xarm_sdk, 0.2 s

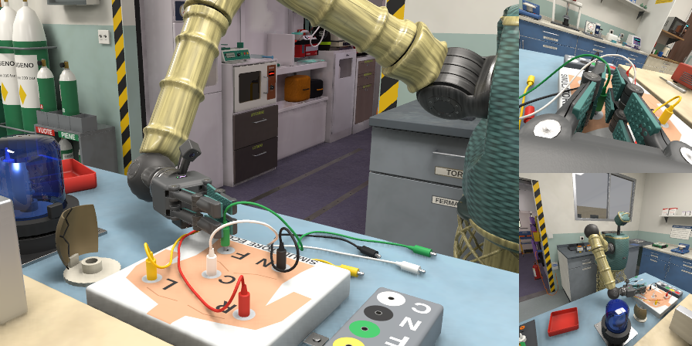R 744 -335 89, 34 94 1, 94 -34 0, 11. Base. Camera 1273 105 360, -78 -55 -29, -58 82 0
arm.set_servo_cartesian([743.8, -335.3, 88.8, 9.8, -89.2, -119.5])
arm.set_gripper_position(86)
base.move(0.0, 0.0, 0.0)

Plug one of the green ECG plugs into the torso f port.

arm.set_servo_cartesian([743.4, -335.1, 83.4, 12.6, -89.3, -122.4])
arm.set_gripper_position(2)
base.move(0.1, 0.0, 0.0)
